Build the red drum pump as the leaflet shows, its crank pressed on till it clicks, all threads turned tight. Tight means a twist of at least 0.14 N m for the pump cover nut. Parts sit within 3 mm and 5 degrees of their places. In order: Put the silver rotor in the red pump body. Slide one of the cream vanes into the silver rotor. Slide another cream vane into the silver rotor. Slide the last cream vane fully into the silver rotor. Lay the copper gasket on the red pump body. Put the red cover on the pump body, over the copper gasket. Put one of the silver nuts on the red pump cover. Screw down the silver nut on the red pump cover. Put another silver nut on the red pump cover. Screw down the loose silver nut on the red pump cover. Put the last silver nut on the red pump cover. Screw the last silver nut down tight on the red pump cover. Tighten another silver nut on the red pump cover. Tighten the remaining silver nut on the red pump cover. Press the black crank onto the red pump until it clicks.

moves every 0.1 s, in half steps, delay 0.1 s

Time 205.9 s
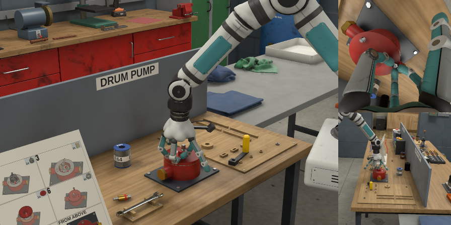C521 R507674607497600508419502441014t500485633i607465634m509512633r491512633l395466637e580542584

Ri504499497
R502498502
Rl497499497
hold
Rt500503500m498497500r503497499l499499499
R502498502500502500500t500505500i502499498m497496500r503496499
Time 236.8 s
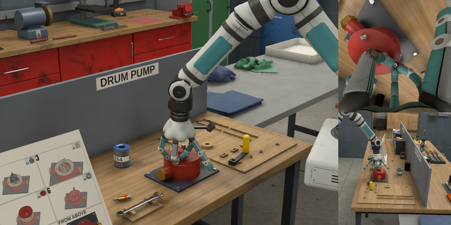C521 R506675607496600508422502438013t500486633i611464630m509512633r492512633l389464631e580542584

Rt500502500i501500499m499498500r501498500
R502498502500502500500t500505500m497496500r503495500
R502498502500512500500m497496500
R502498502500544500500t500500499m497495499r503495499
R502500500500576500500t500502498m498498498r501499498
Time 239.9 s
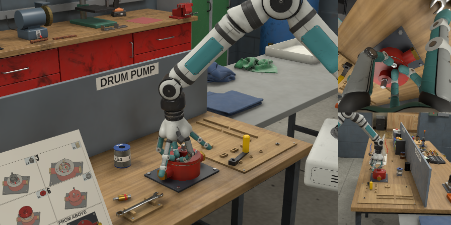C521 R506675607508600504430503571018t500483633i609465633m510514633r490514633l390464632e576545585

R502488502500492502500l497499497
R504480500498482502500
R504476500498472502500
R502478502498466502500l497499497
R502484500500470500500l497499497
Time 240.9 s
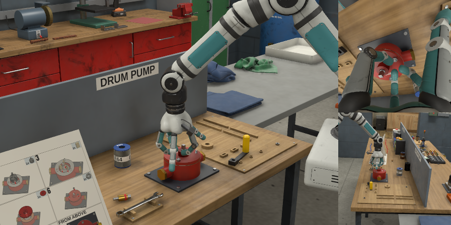C521 R506669607505600505412502548020t500482633i610465632m510515633r489514633l389464631e579542584

hold
hold
R503472532504502516500t500498500m501502500r499502500
R501448566509506530500
R504446586511508534500
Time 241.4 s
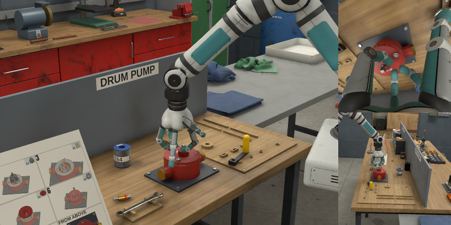C521 R506665612498600507413494549021t500481633i610465632m511515633r489515633l389464631e582540584

R502462592513510534500
R498474598513512530500m501500500
R498482600512510526500
R498490602510510520500
R500496604506512512500
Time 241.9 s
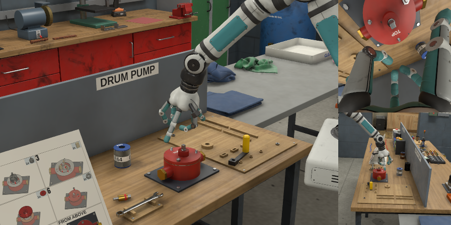C521 R505657638472594520423466554024t500480633i610465632m512516633r488516633l388464630e594534589

R498502604502512504500
R498506604498512498500
R496512604494512492500
R496518602490512488500
R496526598486510484500
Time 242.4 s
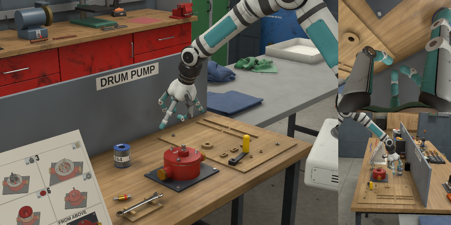C521 R504659667475595521430468564024t500480633i610465632m512516633r488516633l388464630e589542602

R496536594482510480500
R495546584482510478500
R495554572484508480500
R497556556486506484500
R499554540490504488500
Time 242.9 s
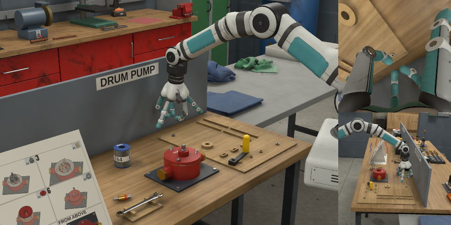C521 R503670689493600506432491572024t500480633i610465632m512516633r488516633l388464630e576566622

R498542524494502494500
R500528512498502498500
R502514504
R502504500500500500500
hold
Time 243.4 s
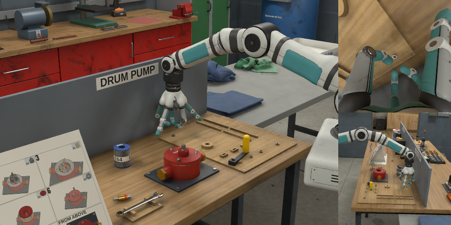C521 R503681695500600500433500574024t500480633i610465632m512516633r488516633l388464630e572582628

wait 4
R500496498
hold
hold
R502498498
hold
R502502498500512500500
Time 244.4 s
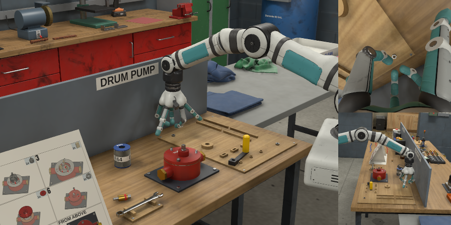C521 R503681695500600500433500574024t500480633i610465632m512516633r488516633l388464630e572583628

R502514498500544500500
R502524498500562500500
R502530498500556500500
R502532498500538500500
R502528500500518500500
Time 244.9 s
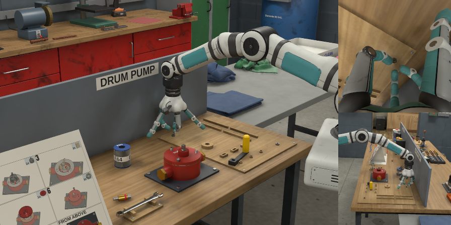C521 R503687695500600500468500595024t500480633i610465632m512516633r488516633l388464630e571585629

R502520500500506500500
R502512498
R502504498
hold
R502498500
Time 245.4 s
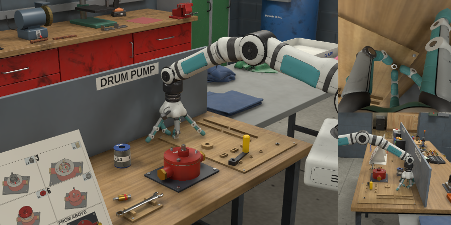C521 R503692695500600500473500596024t500480633i610465632m512516633r488516633l388464630e571589630

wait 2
Rt500503500i503499497m498498500r502498500l499499499
Rt500505500m497496500r503496500
Rt500505500m497496500r503496500
Rt500505500m497496500r503496500l499500499
Rt500505500m497496500r503496500
Rt500505500m497496500r503496500
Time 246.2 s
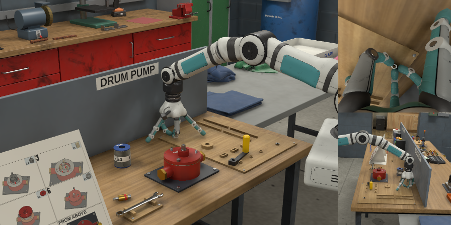C521 R503691695500600500473500596014t500485633i610465632m509512633r491512633l388463630e571589630

Rt500500499m497495500r500499500
Rt500502498m499498498r501498498
Rt500504496i500499500m498497496r502497496l501500501
Rt500504497i498500502m499500497r502498497l504501503
Rt500503498i497501502r502498498l504501504
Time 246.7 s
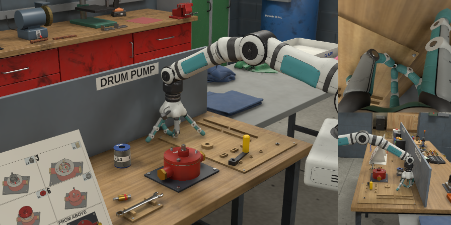C521 R503691695500600500473500596009t500487633i609465632m507509633r492510633l389464631e571589630

Ri497501502
Rt500502499i498501502l504502503
Ri495502504
hold
R502496498i498501501l505501503
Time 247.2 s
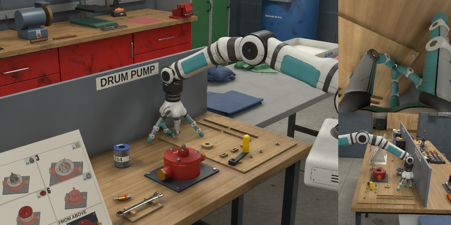C521 R503691695500600500473500596009t500488632i604466637m507510632r493511632l395466636e571589630

R502490498i499500501m499498499l506502504
R502484500i498501501l506502504
R502480500i496501502m498498499l505502503
R502480500t500503498i499500501l504501502
R502480498i497501502l503501502
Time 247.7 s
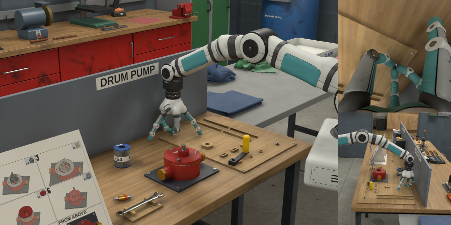C521 R503688695500600500473500596009t500488632i599468640m507510632r493510632l402468640e571587629

R502480498t500502499m499499499r501499499l500500501
R502482498i501500499l498499499
R502488498i502499499m499498498
Ri501500499
R502498500i500500499m498498498r501498498l499500499
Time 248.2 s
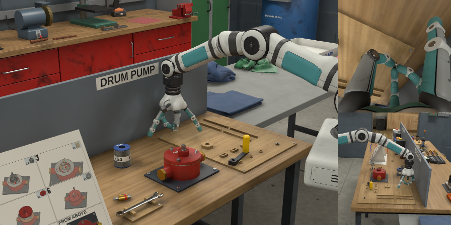C521 R503684695500600500473500596009t500488633i601467639m507510632r493510632l402468640e572585629

Ri502499498r501498499l499500499
Ri500500499
R504484492
R508448476500496500500
R511420458500492500500
